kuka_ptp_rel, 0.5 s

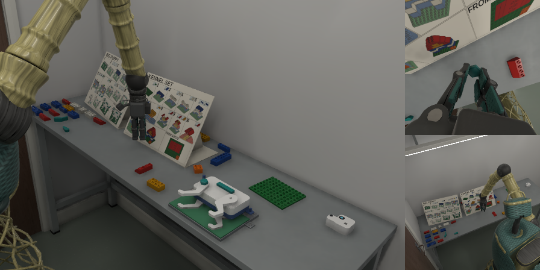R joints 139 -1 9 117 -13 -23 72, 649 -140 92, 0 0 -100, -79 -62 0, 23. Torso joints 635. Base. Camera -383 -1176 781, 74 52 -43, 59 -81 3

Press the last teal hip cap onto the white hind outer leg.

PTP_REL {A1 3.50, A2 7.44, A3 -8.70, A4 5.02, A5 -1.77, A6 2.09, A7 -5.18}
GRIP(14.3)
